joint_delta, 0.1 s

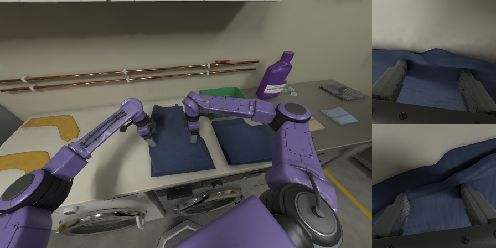R joints 96 58 81 106 60 104 121, 492 -247 17, 0 0 -100, -96 27 0, 80. L joints 83 6 100 63 -58 -105 -16, 558 -55 19, -5 -21 -98, 96 -27 1, 80. Torso joints 695. Base. Head -26 46. Camera 122 -34 534, 63 -30 -72, -43 -90 0

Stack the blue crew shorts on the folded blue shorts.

R498500498498499498499500 L498498499496498501498501 B500500500
